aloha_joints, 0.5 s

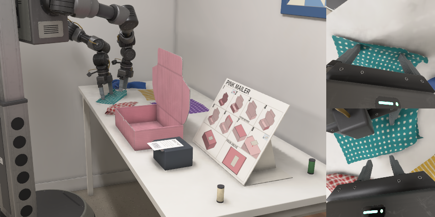R joints 80 -4 -126 60 -47 15 40, 543 -12 842, -8 15 -98, 86 51 1, 49. L joints 60 13 -96 78 -62 -26 92, 485 66 797, 8 -12 -99, 84 54 1, 110. Torso joints 857. Base. Camera -785 -1880 1412, 63 72 -29, 75 -66 1
[1.054, 0.221, -1.675, 1.365, -1.082, -0.462, 1.601, 1.00, 1.389, -0.073, -2.207, 1.041, -0.816, 0.265, 0.705, 0.45, 0.857, 0.000, 0.000, 0.000]

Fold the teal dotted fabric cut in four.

[1.050, 0.218, -1.676, 1.350, -1.074, -0.455, 1.588, 1.00, 1.388, -0.073, -2.208, 1.040, -0.816, 0.267, 0.704, 0.45, 0.856, 0.000, 0.000, 0.000]
